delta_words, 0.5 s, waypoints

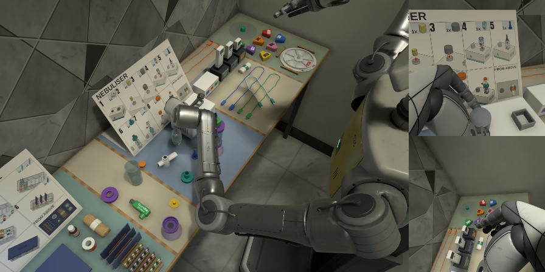R 282 610 989, -75 63 23, 52 33 79, 104, tips 9 -10 133, 25 112 135, 7 113 135, -11 113 131. L -59 959 837, 33 82 48, 82 1 -57, 16, tips 15 -27 134, 17 -69 135, 7 -49 68, -11 -47 60. Base. Camera 1915, 2 81 59, 100 -2 0

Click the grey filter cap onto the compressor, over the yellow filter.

R right 0 tipaway 0 L right 1 down 15 tipaway 0 close 15t504461483i507539481m500500500r500500500 B500500500
